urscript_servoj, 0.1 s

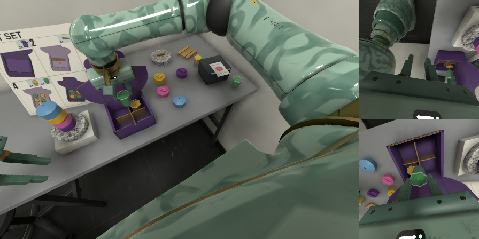R joints 99 17 -99 88 114 -97 105, 517 -49 142, 14 -3 -99, 6 100 -2, 41. L joints 64 64 -56 125 133 -97 -21, 357 192 174, -14 -49 -86, 96 -28 1, 30. Torso joints 346. Base. Camera 122 -36 518, 45 -28 -85, -53 -85 0
servoj([1.7349, 0.2939, -1.7265, 1.5419, 1.9979, -1.6940, 1.8359]) # right
rq_move(161) # right
servoj([1.1097, 1.1184, -0.9742, 2.1830, 2.3290, -1.6995, -0.3600]) # left
rq_move(185) # left
set_torso([0.346])
set_base([0.000, 0.000, 0.0000])

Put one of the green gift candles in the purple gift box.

servoj([1.7205, 0.2096, -1.7199, 1.4506, 1.9875, -1.6844, 1.8260]) # right
rq_move(175) # right
servoj([1.1104, 1.1170, -0.9745, 2.1847, 2.3280, -1.6985, -0.3572]) # left
